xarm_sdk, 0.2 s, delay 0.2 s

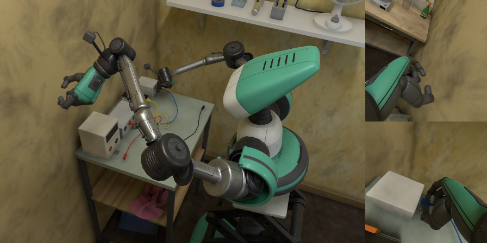R 602 -432 836, 33 -2 -94, -3 -100 1, 4, tips 15 33 107, 19 60 109, 6 45 63, -10 42 57, -21 41 52. L 624 260 1294, 89 7 -46, 27 -88 39, 14, tips 17 -27 107, 17 -67 108, 6 -44 74, -10 -40 66, -22 -39 60. Base. Camera 68 861 1901, 21 -70 -68, -94 -34 6
right.set_servo_cartesian([602.4, -431.5, 836.3, 179.2, -19.4, -1.6])
right.set_gripper_position(39)
right.move_thumb(14.8, 33.1, 106.5)
right.move_index(18.6, 60.1, 109.1)
right.move_middle(6.4, 45.1, 63.5)
right.move_ring(-9.7, 42.4, 56.7)
right.move_little(-21.4, 41.2, 51.5)
left.set_servo_cartesian([623.9, 260.2, 1294.4, 140.0, -53.0, 51.0])
left.set_gripper_position(122)
left.move_thumb(17.4, -26.8, 106.5)
left.move_index(17.2, -67.4, 107.6)
left.move_middle(6.4, -43.8, 74.2)
left.move_ring(-9.7, -40.3, 65.6)
left.move_little(-21.7, -39.5, 59.6)
base.move(0.0, 0.0, 0.0)

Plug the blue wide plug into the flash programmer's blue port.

right.set_servo_cartesian([617.5, -429.4, 836.3, 179.2, -19.4, -1.6])
right.set_gripper_position(0)
right.move_thumb(21.1, 59.8, 87.4)
right.move_index(24.7, 31.4, 85.8)
right.move_middle(6.5, 44.8, 62.9)
right.move_ring(-10.7, 43.4, 55.7)
right.move_little(-21.4, 42.1, 51.4)
left.set_servo_cartesian([625.4, 260.0, 1293.7, 140.0, -53.0, 50.9])
left.set_gripper_position(124)
left.move_thumb(16.6, -26.8, 106.3)
left.move_index(16.9, -67.5, 107.5)
left.move_middle(6.4, -43.9, 73.8)
left.move_little(-21.1, -39.2, 59.2)
base.move(-0.1, 0.0, 0.0)
